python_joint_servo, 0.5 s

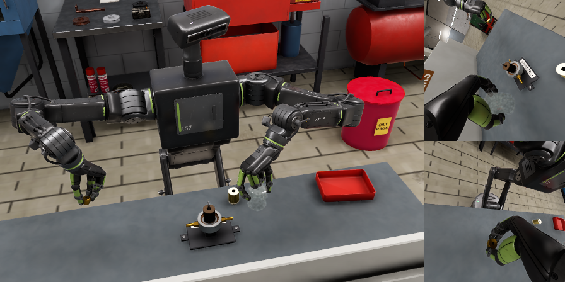R joints 142 75 -127 108 123 -103 -110, 344 -380 172, 31 -16 -94, -73 59 -34, 17, tips 16 30 124, 24 62 125, 6 62 124, -10 43 56, -22 42 51. L joints 90 48 -70 116 92 -67 -21, 450 93 182, 34 4 -94, -12 99 0, 47, tips 15 -15 124, 24 -78 125, 6 -78 126, -10 -42 56, -22 -42 51. Torso joints 372. Base. Camera 1215 -175 967, -79 15 -60, 21 98 -4
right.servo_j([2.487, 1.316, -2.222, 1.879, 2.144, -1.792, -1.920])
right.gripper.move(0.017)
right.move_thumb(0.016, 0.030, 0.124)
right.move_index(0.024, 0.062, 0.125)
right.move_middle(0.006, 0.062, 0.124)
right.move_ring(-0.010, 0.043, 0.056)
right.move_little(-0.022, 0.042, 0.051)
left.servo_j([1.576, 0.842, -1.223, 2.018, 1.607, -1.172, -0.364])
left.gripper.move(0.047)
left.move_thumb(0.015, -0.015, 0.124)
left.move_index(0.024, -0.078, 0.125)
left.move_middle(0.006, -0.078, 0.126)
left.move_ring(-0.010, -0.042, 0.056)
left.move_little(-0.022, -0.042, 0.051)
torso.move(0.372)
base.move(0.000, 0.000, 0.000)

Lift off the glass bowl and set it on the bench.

right.servo_j([2.490, 1.312, -2.219, 1.875, 2.149, -1.797, -1.918])
right.gripper.move(0.002)
right.move_thumb(0.018, 0.049, 0.118)
right.move_index(0.022, 0.051, 0.121)
right.move_middle(0.006, 0.053, 0.120)
right.move_ring(-0.010, 0.043, 0.055)
right.move_little(-0.021, 0.041, 0.052)
left.servo_j([1.388, 0.936, -1.366, 2.109, 1.278, -0.994, -0.199])
left.gripper.move(0.033)
left.move_thumb(0.016, -0.033, 0.121)
left.move_index(0.023, -0.069, 0.124)
left.move_middle(0.006, -0.067, 0.123)
left.move_ring(-0.011, -0.042, 0.056)
left.move_little(-0.021, -0.041, 0.051)
torso.move(0.369)
